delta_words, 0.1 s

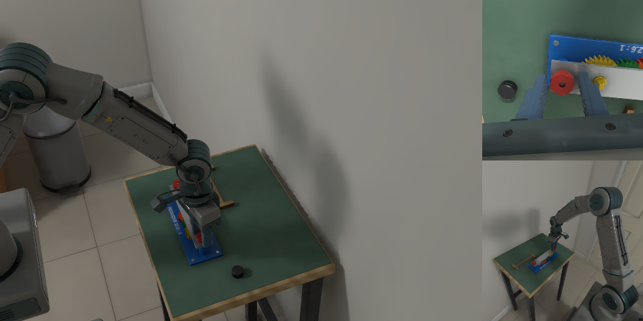R -109 946 823, 1 100 0, -55 0 84, 36. Base. Camera 1014, -1 66 75, 100 2 0

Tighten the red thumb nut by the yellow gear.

R right 0 ccw 29 B500500500
